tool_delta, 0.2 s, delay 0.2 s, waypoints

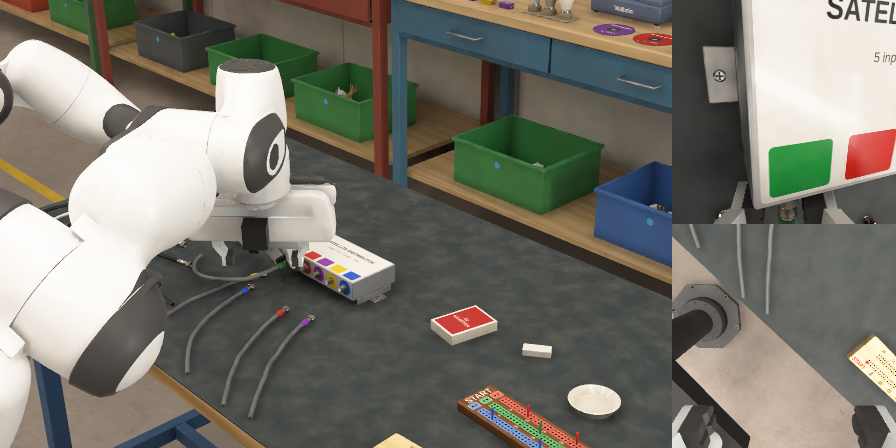R -121 699 1345, 0 99 11, 100 1 -7, 80. L -119 933 1779, 35 93 -10, 62 -31 -72, 21. Camera 968, -1 44 90, 100 3 0

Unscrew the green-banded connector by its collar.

R500500500 L501503500537500508500
